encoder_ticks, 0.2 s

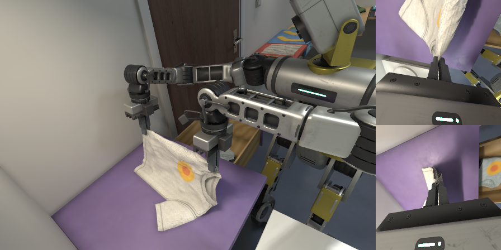R joints 70 67 -47 93 -99 106 -77, 460 -405 290, 15 2 -99, -98 -14 -15, 5. L joints 103 -4 -89 78 95 -92 1, 420 -100 288, 14 2 -99, -98 -14 -14, 4. Torso joints 338. Base. Camera 683 194 719, -46 -67 -58, -75 64 -15
2846,2807,1509,3110,919,3254,1175,5,3223,1998,1031,2939,3131,999,2056,4,338,0,0,2048

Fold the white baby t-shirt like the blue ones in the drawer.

2849,2836,1529,3160,943,3262,1213,6,3246,2012,1047,2978,3135,984,2076,6,338,0,0,2048
